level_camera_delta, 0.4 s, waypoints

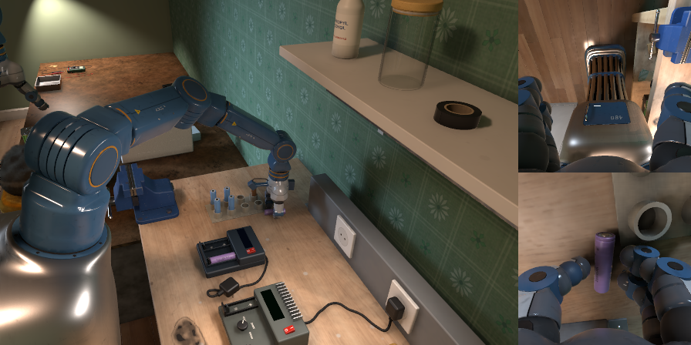R 61 763 992, -4 100 0, -12 0 99, 28, tips 0 -26 116, 16 24 117, -15 25 117. L -605 405 920, 0 100 0, 94 0 35, 115, tips 0 72 116, 15 -71 117, -15 -71 117. Camera 787, 1 54 84, 100 -1 0

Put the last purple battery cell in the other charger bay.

R500503499499500500489t500508498i499493498m500493498 L500500500
